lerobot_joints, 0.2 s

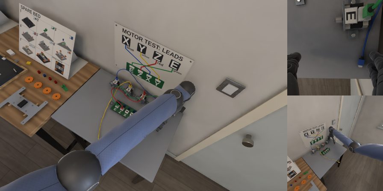R joints 46 16 13 41 3 -95 -12, 942 -589 42, -11 2 -99, 97 -19 -11, 152, tips 0 -92 177, 15 91 178, -15 91 178. Torso joints 944. Base. Camera 493 -522 838, 54 12 -83, 43 -89 15
{"j1.pos": 46.4, "j2.pos": 16.4, "j3.pos": 13.1, "j4.pos": 40.7, "j5.pos": 2.7, "j6.pos": -95.3, "j7.pos": -12.3, "grip.pos": 100, "thumb_x.pos": 0.0, "thumb_y.pos": -92.0, "thumb_z.pos": 176.8, "index_x.pos": 15.2, "index_y.pos": 90.6, "index_z.pos": 177.8, "middle_x.pos": -15.2, "middle_y.pos": 90.6, "middle_z.pos": 178.1, "t1.pos": 943.8, "forward.pos": 0.0, "left.pos": 0.0, "turn_left.pos": 0.0}

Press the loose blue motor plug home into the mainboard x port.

{"j1.pos": 46.4, "j2.pos": 16.4, "j3.pos": 13.1, "j4.pos": 40.8, "j5.pos": 2.7, "j6.pos": -95.3, "j7.pos": -12.3, "grip.pos": 100, "thumb_x.pos": 0.0, "thumb_y.pos": -91.9, "thumb_z.pos": 177.0, "index_x.pos": 15.2, "index_y.pos": 90.3, "index_z.pos": 177.6, "middle_x.pos": -15.2, "middle_y.pos": 90.1, "middle_z.pos": 178.0, "t1.pos": 943.9, "forward.pos": -0.1, "left.pos": 0.0, "turn_left.pos": 0.0}
